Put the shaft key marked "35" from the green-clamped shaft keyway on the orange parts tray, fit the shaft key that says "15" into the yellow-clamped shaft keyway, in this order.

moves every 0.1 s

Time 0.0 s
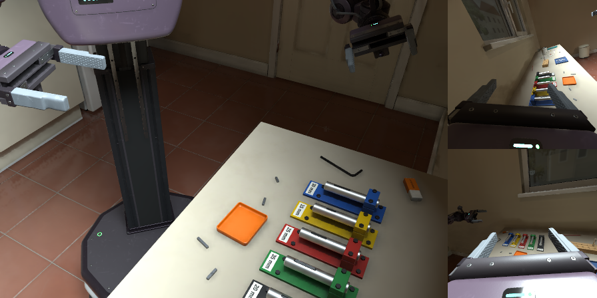C539 R454570382598507479479502402110e363609451 L586589438480507402412543521110e555523528

R499499501 L499499501500500500495
L497500497502499501500
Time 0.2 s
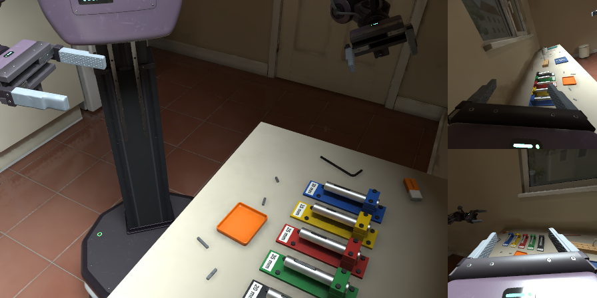C539 R454570382598507479479502402110e363609451 L586589438480508402412543521110e555523528

L493502491505498502484
R498500500 L488504484509496504500
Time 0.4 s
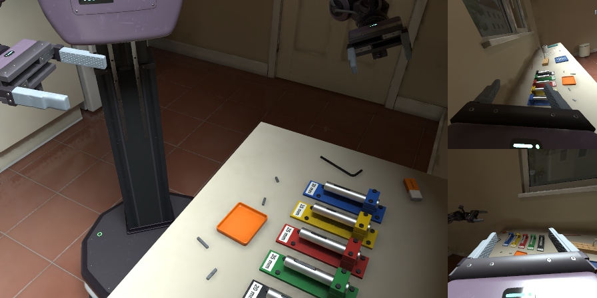C539 R455570382598507479479502402110e363609451 L584590435482512402411540522094e555520527

L484506477512494505488
L481507473514492506500
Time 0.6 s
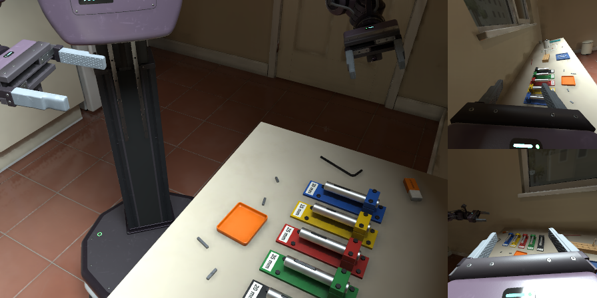C539 R454570382598507479479502402110e363609451 L580592429486521403408534520082e555515525

L480508471515491507489
L479509471515490507500
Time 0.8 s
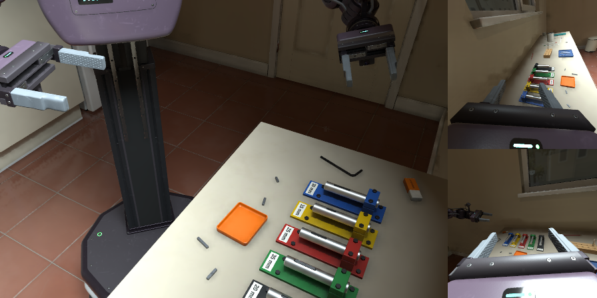C539 R454570382598507479479502402110e363609451 L576594422492531405405526517071e554510523

L479509471515489506488
L479509471514488506500
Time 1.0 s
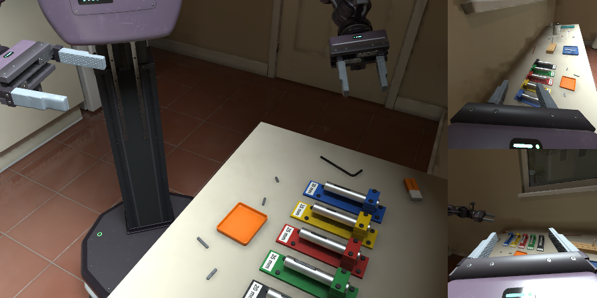C539 R454570382598507479479502402110e363609451 L572596416498541409403520511058e553507521

L480509471513487506488
L479509470513486506500
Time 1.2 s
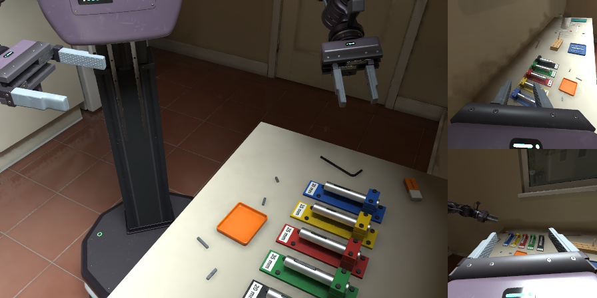C539 R454570382598507479479502402110e363609451 L567598409505550414401515503046e555506520

L479509470512486505487
L479509470511485505500
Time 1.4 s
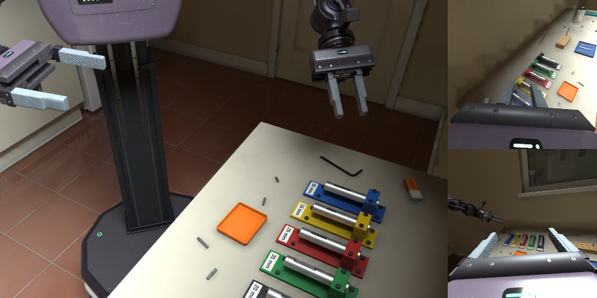C539 R454570382598507479479502402110e363609451 L562601402512558419401511494033e558509517

L479509470511485505487
L480509470510485504500
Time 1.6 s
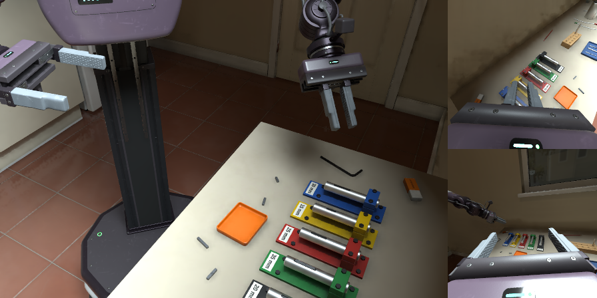C539 R454570382598507479479502402110e363609451 L558603395518565426402508483020e565516511

L481508471508485504500
L482508472506485504494
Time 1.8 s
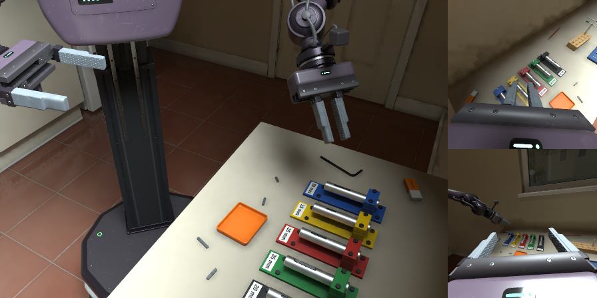C539 R454570382598507479479502402110e363609451 L554605388524569432404506472015e572528503

L483509473506485504500
L483510474505485505500
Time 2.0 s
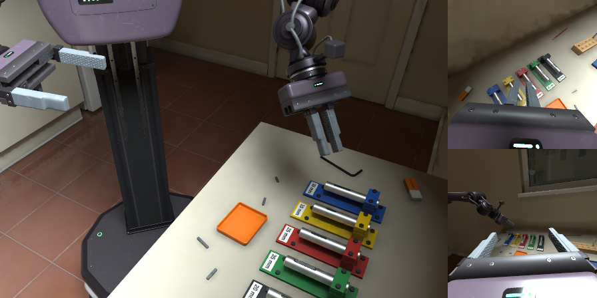C539 R454570382598507479479502402110e363609451 L550607382529572437408504462014e576544490

L482513471505484505500e495555423
L481516469505483505500e486533416
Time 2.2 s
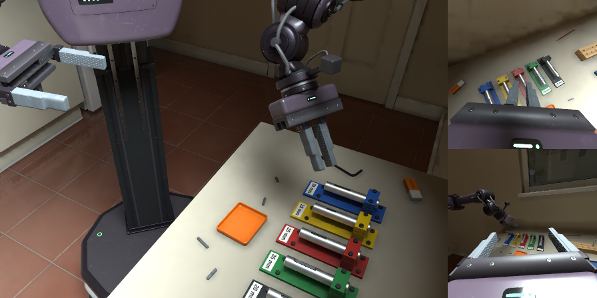C539 R454570382598507479479502402110e363609451 L546610375532576443413501451014e575556474

L482516470505484504500e485504422
L486517475504486503500e485483437
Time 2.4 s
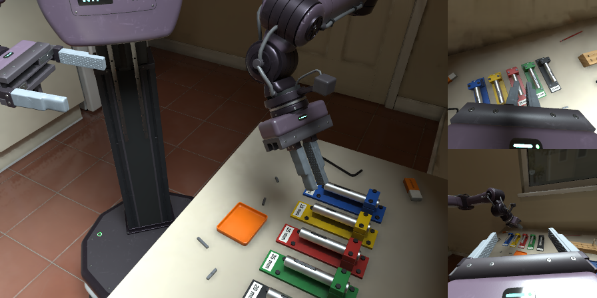C539 R454570382598507479479502402110e363609451 L542614368536579450419500441014e571558457

L491516478503486502500e484477447
L493521478503484503500e478484450
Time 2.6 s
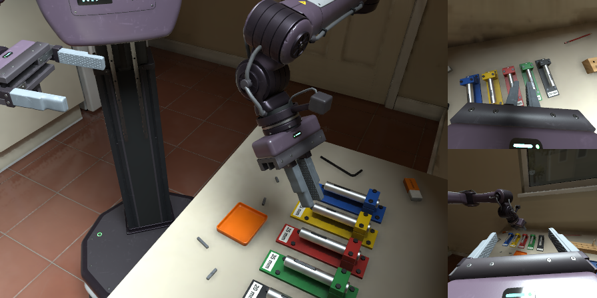C539 R454570382598507479479502402110e363609451 L541617363540580456426500433014e568553446

L493528475502482503500e473489451
L495531476502482502500e469493455
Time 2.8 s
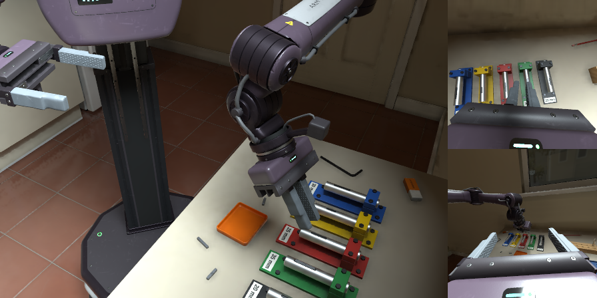C539 R454570382598507479479502402110e363609451 L539624357544582463436500423014e562550435

L499530479501483502500e469496463
L501524486501488501500e478497475
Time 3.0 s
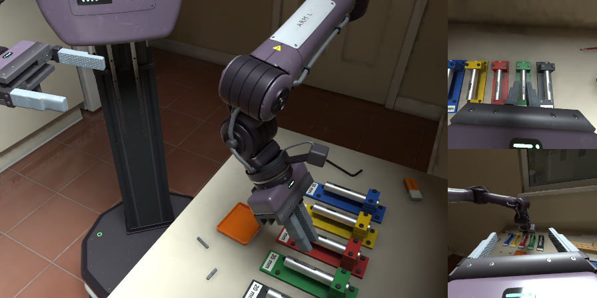C539 R454570382598507479479502402110e363609451 L539631353547583470446500416014e555549427

L502516492500493501500e484496484
L501507497
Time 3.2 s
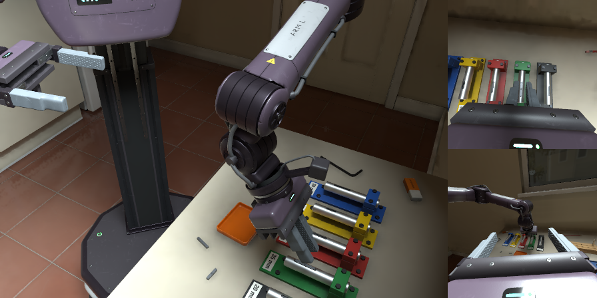C539 R454570382598507479479502402110e363609452 L540634351548583472450500414014e551548423

L500502501500499500500
hold
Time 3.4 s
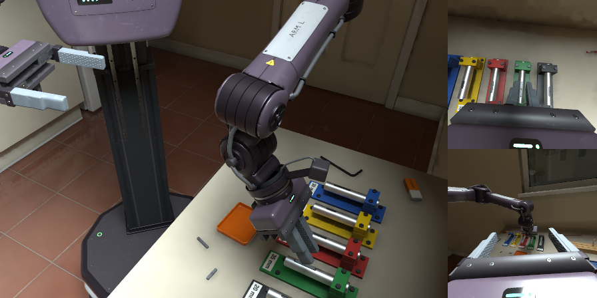C539 R454570382598507479479502402110e363609452 L540634351549583472450500413014e551548422

hold
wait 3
L500498502
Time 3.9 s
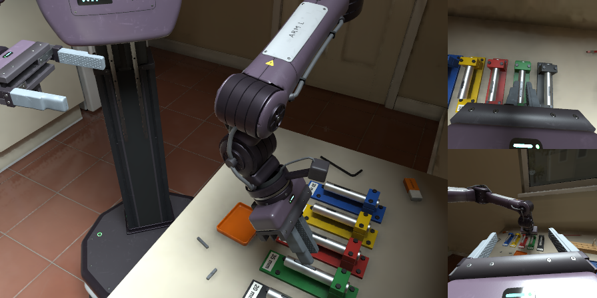C539 R454570382598507479479502402110e363609451 L540634351549583472450500413014e551548422

hold
hold
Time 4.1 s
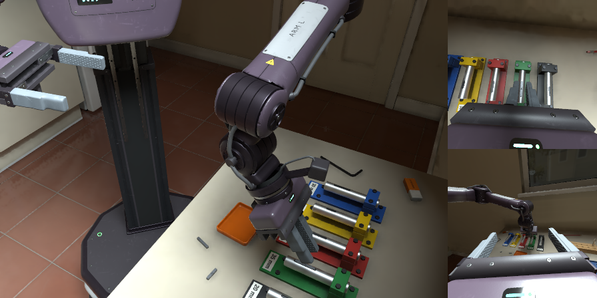C539 R454570382598507479479502402110e363609451 L540634351549583472450500413014e551548423

hold
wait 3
L500506501
